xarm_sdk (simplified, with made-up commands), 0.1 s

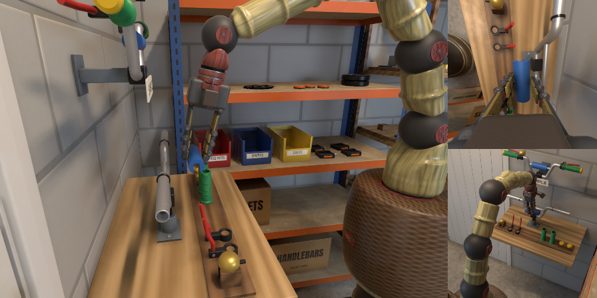R 694 121 208, 22 1 -98, 96 18 22, 36. Base. Camera 639 767 435, -2 -95 -32, -100 2 0
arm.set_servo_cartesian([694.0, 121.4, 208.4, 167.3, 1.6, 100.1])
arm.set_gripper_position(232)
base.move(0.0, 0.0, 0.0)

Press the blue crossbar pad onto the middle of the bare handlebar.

arm.set_servo_cartesian([739.6, 142.5, 236.3, 164.9, 0.4, 99.5])
arm.set_gripper_position(181)
base.move(-0.1, 0.0, 0.0)
